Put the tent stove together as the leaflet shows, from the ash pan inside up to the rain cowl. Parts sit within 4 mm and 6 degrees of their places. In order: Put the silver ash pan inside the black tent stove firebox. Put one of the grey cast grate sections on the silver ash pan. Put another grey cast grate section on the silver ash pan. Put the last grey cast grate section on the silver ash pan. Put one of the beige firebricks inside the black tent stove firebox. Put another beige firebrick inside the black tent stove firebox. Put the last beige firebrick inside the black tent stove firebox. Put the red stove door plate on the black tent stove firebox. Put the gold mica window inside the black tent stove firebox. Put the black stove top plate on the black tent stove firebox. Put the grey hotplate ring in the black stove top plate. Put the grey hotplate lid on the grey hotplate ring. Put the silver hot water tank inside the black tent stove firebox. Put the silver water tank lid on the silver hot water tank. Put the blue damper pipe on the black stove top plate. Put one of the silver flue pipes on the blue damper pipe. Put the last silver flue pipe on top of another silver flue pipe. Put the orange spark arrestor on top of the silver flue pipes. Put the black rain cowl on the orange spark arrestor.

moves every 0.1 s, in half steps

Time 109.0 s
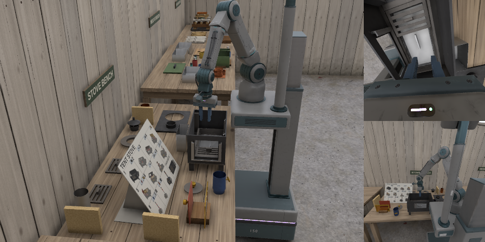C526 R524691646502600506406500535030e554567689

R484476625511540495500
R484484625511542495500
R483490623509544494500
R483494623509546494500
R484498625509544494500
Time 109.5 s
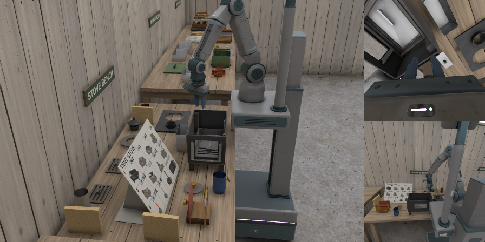C526 R521687680511599511428500569030e560561702

R483500623508542492500
R483506623508542492500
R483512623506540492500
R485522621506534492500
R486534610505528495500
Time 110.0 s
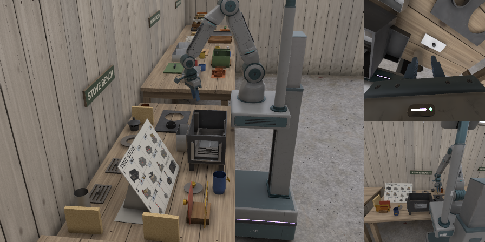C526 R517691712523597510457500590030e556563711

R488546589503520495500
R491556560501512498500
R494554534
R497530513
R501508504
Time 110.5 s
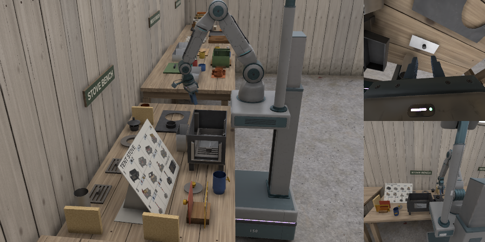C526 R515702723525596509464500593030e544569717

hold
hold
B498500502
B491500508
B480500519
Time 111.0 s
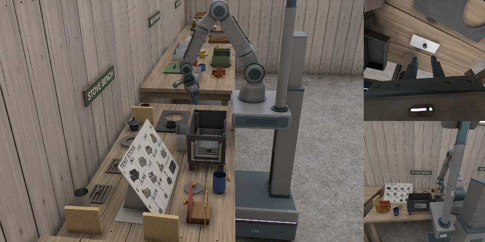C526 R517702722525596510462500593030e546569716

B468499531
R502498498 B457498542
B448498549
B441497553
B436497558
